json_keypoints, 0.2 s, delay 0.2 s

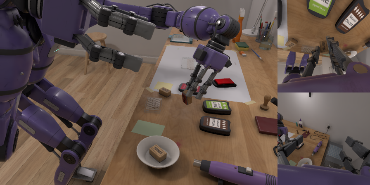R 558 -422 415, 92 21 -32, 22 -98 -1, 128. L 655 -51 103, -34 -29 -89, 64 -77 0, 29. Camera 640 -799 533, -21 83 -52, 97 25 0
{"right": {"points": [447.5, -447.2, 453.7, 542.4, -350.0, 416.1, 574.4, -494.4, 414.7]}, "left": {"points": [696.2, -15.9, 210.6, 670.9, -69.2, 103.3, 639.7, -31.8, 103.1]}}

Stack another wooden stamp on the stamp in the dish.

{"right": {"points": [447.2, -447.5, 453.8, 542.1, -350.3, 416.1, 574.2, -494.7, 414.7]}, "left": {"points": [663.6, -76.1, 224.6, 643.2, -98.9, 108.1, 633.7, -80.2, 108.0]}}
